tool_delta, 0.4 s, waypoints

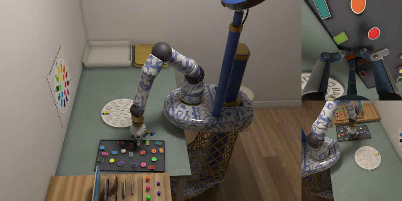R -70 1230 1009, 0 100 0, -85 0 -53, 19, tips 0 -17 146, 14 8 146, -16 11 147. Base. Camera 1262, 0 67 74, 100 0 0

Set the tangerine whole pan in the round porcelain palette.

R365491461499500474485t500506498i495497498m507494497 B500500500
